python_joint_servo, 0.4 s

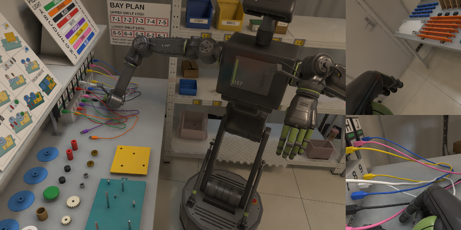R joints 41 84 -93 78 -128 86 25, 154 -744 14, -1 -73 -68, -99 -8 9, 9, tips 17 30 124, 15 66 126, 6 43 74, -10 40 66, -21 39 60. L joints 103 48 -70 115 76 -98 63, 461 178 372, 0 0 -100, -100 0 0, 96, tips 15 12 123, 21 -106 124, 4 -106 125, -13 -107 122, -28 -104 102. Torso joints 457. Base. Camera 1153 124 889, -73 -32 -60, -44 90 6
right.servo_j([0.723, 1.463, -1.619, 1.355, -2.242, 1.494, 0.429])
right.gripper.move(0.009)
right.move_thumb(0.017, 0.030, 0.124)
right.move_index(0.015, 0.066, 0.126)
right.move_middle(0.006, 0.043, 0.074)
right.move_ring(-0.010, 0.040, 0.066)
right.move_little(-0.021, 0.039, 0.060)
left.servo_j([1.795, 0.846, -1.227, 2.014, 1.330, -1.705, 1.104])
left.gripper.move(0.096)
left.move_thumb(0.015, 0.012, 0.123)
left.move_index(0.021, -0.106, 0.124)
left.move_middle(0.004, -0.106, 0.125)
left.move_ring(-0.013, -0.107, 0.122)
left.move_little(-0.028, -0.104, 0.102)
torso.move(0.457)
base.move(0.000, 0.000, 0.000)

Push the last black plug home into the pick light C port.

right.servo_j([0.717, 1.437, -1.614, 1.244, -2.234, 1.441, 0.359])
right.gripper.move(0.012)
right.move_thumb(0.013, 0.027, 0.124)
right.move_index(0.015, 0.065, 0.126)
right.move_little(-0.021, 0.040, 0.060)
left.servo_j([1.795, 0.845, -1.227, 2.013, 1.330, -1.706, 1.105])
